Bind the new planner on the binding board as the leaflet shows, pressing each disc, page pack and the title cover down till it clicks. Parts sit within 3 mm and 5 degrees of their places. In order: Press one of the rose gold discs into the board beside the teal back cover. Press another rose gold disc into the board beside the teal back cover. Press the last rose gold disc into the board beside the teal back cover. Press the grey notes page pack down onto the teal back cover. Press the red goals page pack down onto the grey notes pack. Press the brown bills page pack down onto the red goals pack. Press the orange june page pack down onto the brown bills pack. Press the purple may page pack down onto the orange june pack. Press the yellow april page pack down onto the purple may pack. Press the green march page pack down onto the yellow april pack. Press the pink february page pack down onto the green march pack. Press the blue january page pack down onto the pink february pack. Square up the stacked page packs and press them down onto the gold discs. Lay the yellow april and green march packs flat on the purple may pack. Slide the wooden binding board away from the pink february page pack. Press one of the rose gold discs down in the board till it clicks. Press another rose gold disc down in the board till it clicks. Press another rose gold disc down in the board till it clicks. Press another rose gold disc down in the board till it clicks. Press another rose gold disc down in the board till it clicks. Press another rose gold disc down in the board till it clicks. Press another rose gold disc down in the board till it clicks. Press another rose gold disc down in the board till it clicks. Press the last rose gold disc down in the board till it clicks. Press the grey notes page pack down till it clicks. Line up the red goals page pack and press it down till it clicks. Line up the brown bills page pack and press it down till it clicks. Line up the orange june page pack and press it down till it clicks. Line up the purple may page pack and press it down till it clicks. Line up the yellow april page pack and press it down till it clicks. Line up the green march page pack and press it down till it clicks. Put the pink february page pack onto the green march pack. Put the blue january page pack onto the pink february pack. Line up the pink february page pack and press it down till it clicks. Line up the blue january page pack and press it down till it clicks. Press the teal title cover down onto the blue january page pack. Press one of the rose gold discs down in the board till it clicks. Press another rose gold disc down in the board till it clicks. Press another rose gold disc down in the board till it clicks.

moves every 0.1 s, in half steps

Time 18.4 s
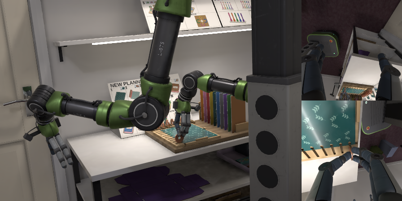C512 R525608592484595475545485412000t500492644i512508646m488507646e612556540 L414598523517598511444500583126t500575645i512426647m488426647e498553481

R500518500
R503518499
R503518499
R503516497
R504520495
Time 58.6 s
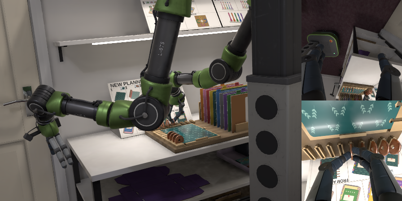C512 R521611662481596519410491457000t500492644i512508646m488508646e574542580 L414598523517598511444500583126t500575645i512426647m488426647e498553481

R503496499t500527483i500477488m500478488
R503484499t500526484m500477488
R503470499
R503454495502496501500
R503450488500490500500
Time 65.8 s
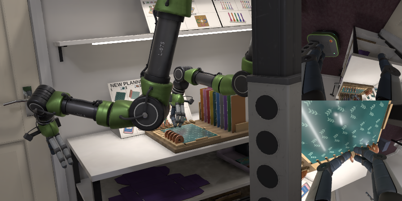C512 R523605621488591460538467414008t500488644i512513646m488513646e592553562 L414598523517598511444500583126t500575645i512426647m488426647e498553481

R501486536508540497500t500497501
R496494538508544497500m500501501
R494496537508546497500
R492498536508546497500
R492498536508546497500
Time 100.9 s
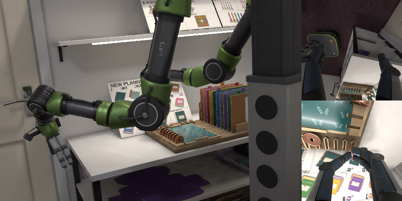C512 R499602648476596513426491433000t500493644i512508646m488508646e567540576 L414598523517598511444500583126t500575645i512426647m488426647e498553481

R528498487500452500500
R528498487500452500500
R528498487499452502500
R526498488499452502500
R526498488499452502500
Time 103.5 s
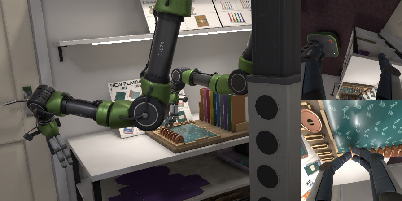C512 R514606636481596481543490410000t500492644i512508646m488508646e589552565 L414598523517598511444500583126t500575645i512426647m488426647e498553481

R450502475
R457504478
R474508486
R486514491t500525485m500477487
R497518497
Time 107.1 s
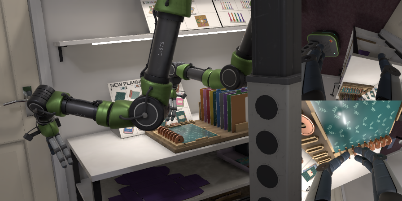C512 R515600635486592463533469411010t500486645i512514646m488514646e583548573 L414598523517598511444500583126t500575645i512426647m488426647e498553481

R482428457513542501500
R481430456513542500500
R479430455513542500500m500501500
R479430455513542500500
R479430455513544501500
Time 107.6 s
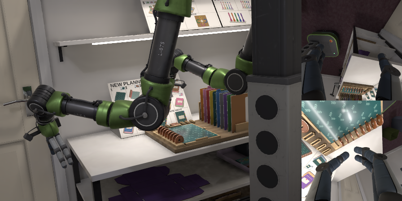C512 R510585626477595479504479402012t500485645i512514647m488514646e585551564 L414598523517598511444500583126t500575645i512426647m488426647e498553481

R479430455513544501500
R482430454511542501500
R481432456511540501500
R484442462509534500500
R487456472509526500500
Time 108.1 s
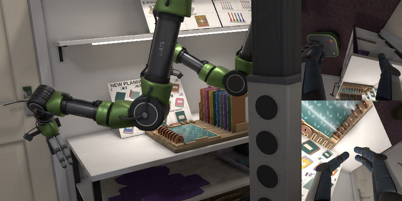C512 R505570617472596495474488404012t500485645i512514647m488515646e582551560 L414598523517598511444500583126t500575645i512426647m488426647e498553481

R494474484504516500500
hold
hold
hold
R503500499 B500499499
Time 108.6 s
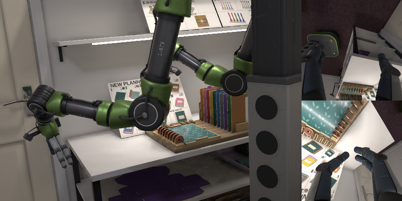C512 R504567615472596499467490406012t500485645i512514647m488515646e580550560 L414598523517598511444500583126t500575645i512426647m488426647e498553481

B504492490
B510478473
B516463454
B519453442
B520449438
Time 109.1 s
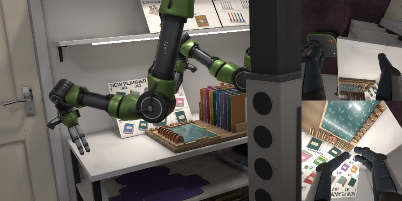C512 R529567638472596503455490412012t500485645i512514647m488515646e595551571 L427598559519598509455500590126t500575645i512426647m488426647e504553502

B519452443
B516462454
B509478472
hold
hold
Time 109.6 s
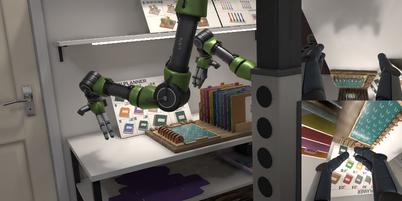C512 R555567655472596506445489417012t500485645i512514647m488515646e614551582 L444598588519598506466501594126t500575645i512426647m488426647e515553527

hold
hold
hold
hold
hold
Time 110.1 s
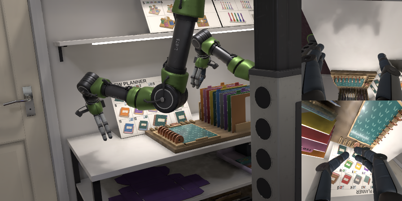C512 R554567655473596506445489417012t500485645i512514647m488515646e614550582 L443598588519598507466500594126t500575645i512426647m488426647e514553526

hold
hold
hold
hold
hold
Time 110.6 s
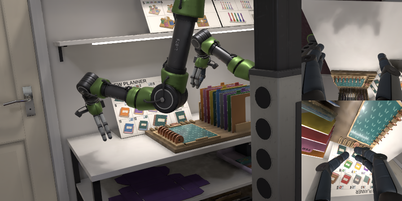C512 R553567655473596506445490417012t500485645i512514647m488515646e614550582 L443598587520598507466500594126t500575645i512426647m488426647e514553526

hold
hold
hold
hold
hold
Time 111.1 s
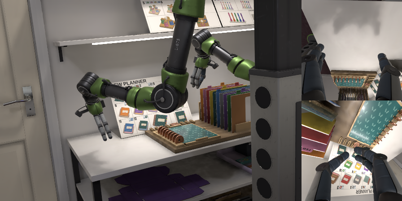C512 R553567655473596506445490417012t500485645i512514647m488515646e614550582 L443598587519598507466500594126t500575645i512426647m488426647e514553526

hold
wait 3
L529496522501514503500t500496500i500503500m500503500
L557496548500530504500t500487500i500512500m500512500
L580496570502542505500t500487500i500512500m500512500
L585498579502544505500t500488500i500511500m500511500
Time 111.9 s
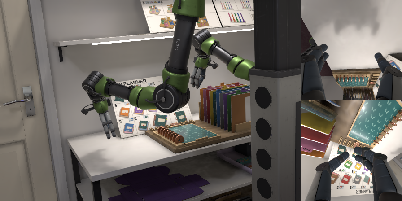C512 R553567655473596506445490417012t500485645i512514647m488515646e614550582 L450598593518598504479500598111t500565646i512436647m488436647e516553527

L584500581502544505500t500488500i500511500m500511500
L584500581499544506500t500488500i500511500m500511500
L584500581501546507500t500488500i500511500m500511500
L585500579502546505500t500488496i500511499m500511499
L585500579502544505500t500488491i500511494m500511494
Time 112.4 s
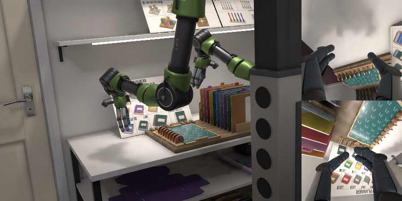C512 R553567655473596506445490417012t500485645i512514647m488515646e614550582 L468598611514599499512499599078t500547645i512452647m488452647e518553532

L585498579502544505500t500487485i500512490m500512490
L585498579502544505500t500492490i500511487m500511487
L585498579502544505500t500494499i500505499m500505499
L586500577502544505500t500498497i500501497m500501497
L588498578502544505500t500496498i500502499m500502499
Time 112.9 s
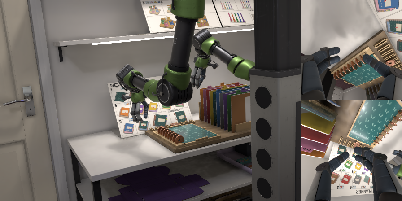C512 R553567655473596506445490417012t500485645i512514647m488515646e614550582 L485599628509600496544500590051t500533634i512466638m488466638e519551541

L588498578502544505500t500488493i500510495m500510495
L588498578503544508500t500501500i500500499m500500499
L588498578503544508500t500504499i500499496m500499496
L588498576503544508500i500497497m500497497
L587496575502544505500
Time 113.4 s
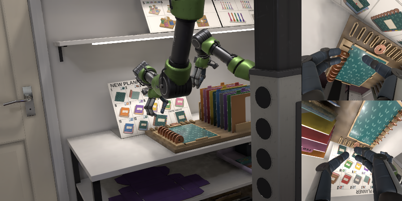C512 R553567655473596506445490417012t500485645i512514647m488515646e614551582 L504599644502600495570502571047t500532630i512469632m488469632e521547553

L587498575502546505500
L587498575504546506500
L582502571504542506500
L559524549504528506500
L531548523501514503500
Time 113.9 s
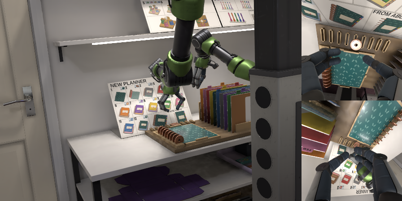C512 R554567655473596506445490417012t500485645i512514647m488515646e614551582 L521600660495600497589505546048t500533629i512468631m488468631e525539568

L512562503
L501556498
L499542497
L499528497
L501514498
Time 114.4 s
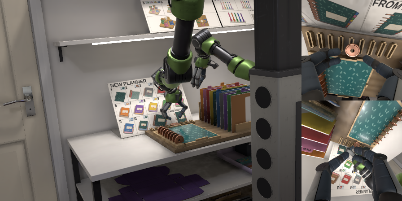C512 R553567655473596506445490417012t500485645i512514647m488515646e614551582 L522611661495600497590506544048t500533629i512468631m488468631e525537571

hold
hold
hold
L502510496504500495500t500497500i500503500m500503500
L503520495506500492500t500495498i500503499m500503499
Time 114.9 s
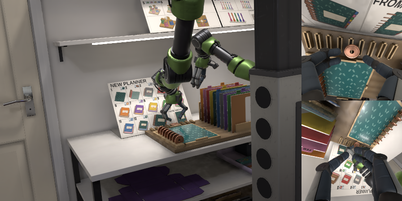C512 R554567655473596506445489417012t500485645i512514647m488515646e614551582 L523612661497600498590504544046t500532629i512469631m488469631e525537571

L501528494t500497500i500502500m500502500
L500524496t500494498i500505498m500505498
L502520496t500501501i500501500m500501500
L501512498
L501508498i500498501m500498501
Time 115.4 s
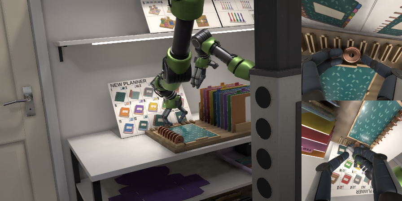C512 R553567655473596506445490417012t500485645i512514647m488515646e614551582 L523617660499600500590501544041t500530629i512472630m488472630e524537571

L501504498
hold
hold
hold
Lt500496500i500504500m500504500
Lt500495500i500505500m500505500
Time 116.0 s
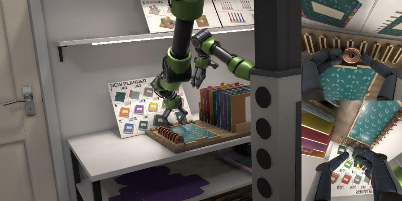C512 R554567655473596506445490417012t500485645i512514647m488515646e614551582 L523618660499600500590501544040t500530630i512473631m488473631e524537571

Lt500499500i500505500m500505500
Lt500501500i500505500m500505500
Li500505500m500505500
Li500505500m500505500
Lt500499500i500500499m500500499
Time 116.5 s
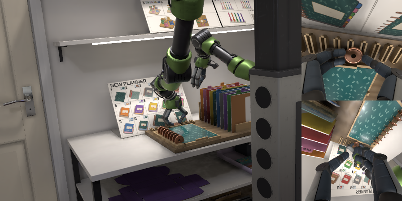C512 R553567655473596506445490417012t500485645i512514647m488515646e614551582 L523618660499600500590501544035t500531630i512479631m488479631e524537571

Lt500496498i500500499m500500499
Lt500494498i500501499m500501499
hold
hold
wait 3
L499496497
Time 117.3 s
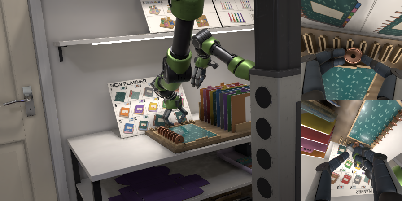C512 R554567655473596506445489417012t500485645i512514647m488515646e614551582 L523618660499600500590501544034t500529629i512478630m488478630e524536571

L499494497
L499492497
L502492496i500503499m500503499
L501492498
L503490499t500498499
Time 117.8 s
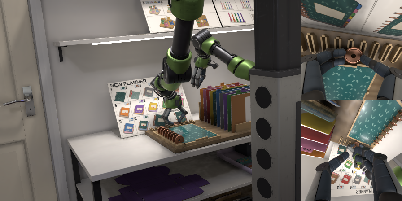C512 R553567655473596506445490417012t500485645i512514647m488515646e614551582 L523617660499600500590501544031t500527629i512479630m488479630e524537571

L501488498t500497499
L501486498
L501486498
L501490498
hold
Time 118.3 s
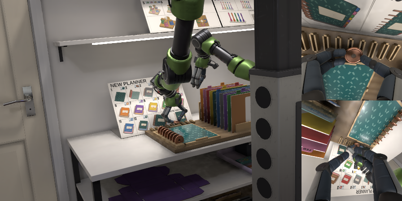C512 R553567655473596506445490417012t500485645i512514647m488515646e614551582 L523615660499600500590501544031t500527629i512479630m488479630e524537570

hold
hold
R498498490494512508500t500498500i500502500m500501500 L501492498
R493500481486524516500 L502486496
R489504477481534522500 L502484492503498495500
R484508477479536526500 L501484487504494491500
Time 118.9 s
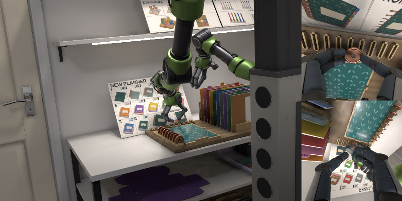C512 R552567653466594504438481424015t500483645i512516647m488515646e614551582 L523613660499600500590501544031t500527629i512479630m488479630e524538569

R483510479479538526500 L499486482505490485500
R483512479479538526500 L499484482505488485500
R482514481482538525500 L500486480505488485500
R482516481482536525500 L501486483505490485500
R484518482482536525500 L502488481505490485500
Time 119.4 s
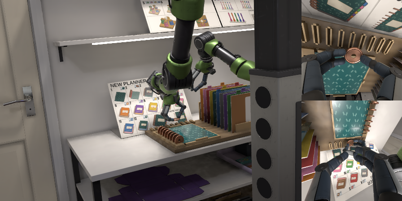C512 R548570649450586503425458448015t500483645i512516647m488516647e616551581 L523610657510599504585489551031t500527629i512479630m488479630e523542563

R487516481479536526500 L501486483503490484500
R489516482478538525500 L500486480503488484500
R490514482478538523500 L499486482505488485500
R490514482478538523500 L502488481505490485500
R490512482479538521500 L501486483505490485500
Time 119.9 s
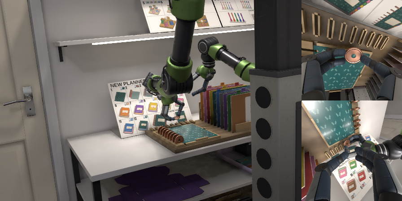C512 R545574645436577506424439477015t500483645i512516647m488516647e620553578 L523608653521597508579478557031t500527629i512479630m488479630e523545557

R492510483477538520500 L501486483505490485500
R494508484476536520500 L502488481505488485500
R494508484474536519500 L500488480505488485500
R497508483474536519500 L500488480503488484500
R497506483475538517500 L501486483503490484500
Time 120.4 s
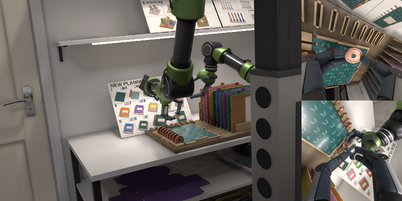C512 R543576642428569512432427510015t500483645i512516647m488516647e623554575 L524605650531594513571467563031t500527629i512479630m488479630e523548550

R497504483473536516500 L501486483506490483500
R499502484471536515500 L501486483506490483500
R499502484471536515500 L502488481505488485500
R499500484469536514500 L501488483505488485500
R499500484470536513500 L502488481505490485500
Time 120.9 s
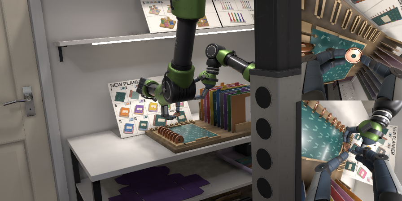C512 R542576639425563519448426542015t500483645i512516647m488516647e626555572 L524602647541589519561457567031t500527629i512479630m488479630e523550544

R500500485468536512500 L502488481505490485500
R500500485469534510500 L502488481505490485500
R500498487467534509500 L500488480503488484500
R499496484467534509500 L499486482503488484500
R500494485467534509500 L501488483503490484500
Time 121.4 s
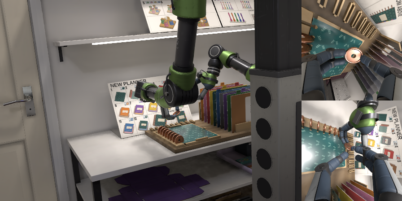C512 R542576637426563524468436570015t500483645i512516647m488516647e628555570 L524600643550583526550449570031t500527629i512479630m488479630e524552539

R500494485467534509500 L501488483505490485500
R500494485467534509500 L502488481505490485500
R500494485465534508500 L502488481505488485500
R500492485465534508500 L502486481505488485500
R500492485465532508500 L502488481505488485500
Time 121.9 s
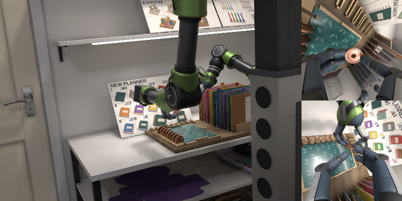C512 R541575634428564527493455589015t500483645i512516647m488516647e630555568 L524597640556576533538441572031t500527629i512479630m488479630e526554533

R500492485465532508500 L502488481505490485500
R500492485464532506500 L504488482505490485500
R500492485464534506500 L501488483505490485500
R498490486464534506500 L501488483505490485500
R499490484465534508500 L502488481505490485500
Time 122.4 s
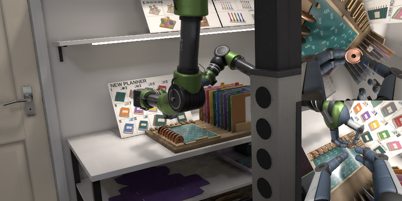C512 R541574631432568527518480596015t500483645i512516647m488516647e632556566 L525595636562568540525435572031t500527629i512479630m488479630e528555527

R499490484465532508500 L504486482505488485500
R500492485465532508500 L502488481505488485500
R500492487465532508500 L502488481503488484500
R500490487465532508500 L502488481505490485500
R500490487464532506500 L504488482505490485500
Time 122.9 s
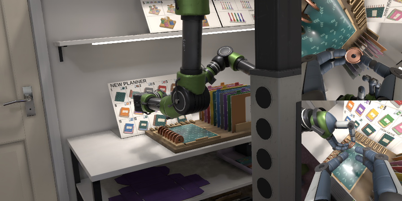C512 R541572628434571525541506591015t500483645i512516647m488516647e634556563 L525592633566559547511431572031t500527629i512479630m488479630e531556522

R500490487464532506500 L503488484505490485500
R500490487465534508500 L502488481504488482500
R500492487465534508500 L502488481506488483500
R500492487465532508500 L502488481505488485500
R500492487465532508500 L504488482505490485500
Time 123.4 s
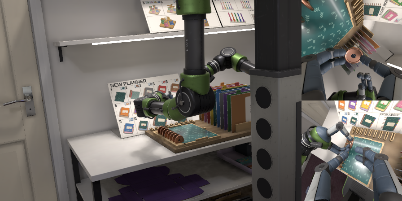C512 R541570625436574521561531573015t500483645i512516647m488516647e637556559 L525589629568549554496428569031t500527629i512479630m488479630e534556516

R499494488466530506500 L503488484504490486500
R489510495476522504500 L503492488503494488500
R478524501
R471534506
R472532507
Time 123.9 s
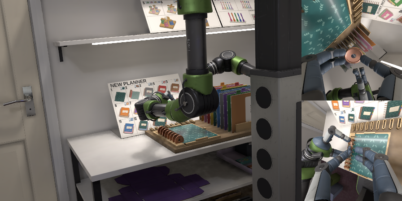C512 R538573625437575519569543558015t500483645i512516647m488516647e637556558 L526588628569543558488427568031t500527629i512479630m488479630e536556514

R482522505
R493510501
L502498496
hold
hold
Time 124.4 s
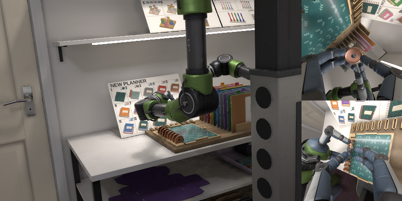C512 R535576626437575519569543558015t500483645i512516647m488516647e637556560 L526588627569543558488427568031t500527629i512479630m488479630e536556514

hold
hold
R499500497
hold
R499500497
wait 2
R495506502499502502500
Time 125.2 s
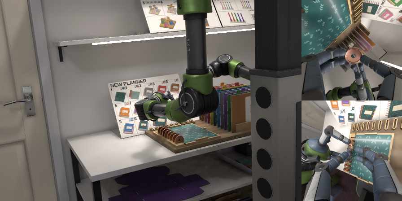C512 R535576625437575519569543558015t500483645i512516647m488516647e637556560 L526588627569543558488427568031t500527629i512479630m488479630e536556514

R488512503497504501500
R483518503497504503500
R481520502495504502500
R483520503497504503500
R483520503497504501500
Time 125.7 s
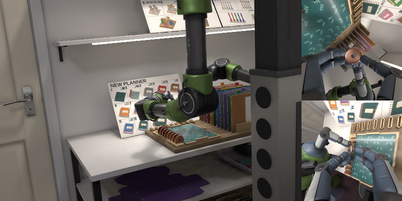C512 R531580627436575518570546555015t500483645i512516647m488516647e635556561 L526588627569543558488427568031t500527629i512479630m488479630e536556514

R486516502
R490510502497502501500
R496504500
hold
R501500498
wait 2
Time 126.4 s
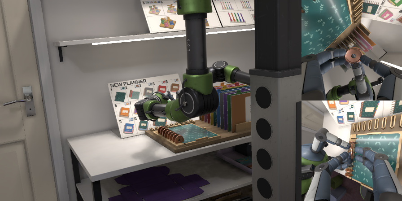C512 R529582627436575518570547554015t500483645i512516647m488516647e634556562 L526588627569543558488427568031t500527629i512479630m488479630e536556514

Rt500504500i500495500m500495500
hold
Rt500504500i500495500m500495500
Rt500504500i500495500m500495500
Rt500504500i500495500m500495500
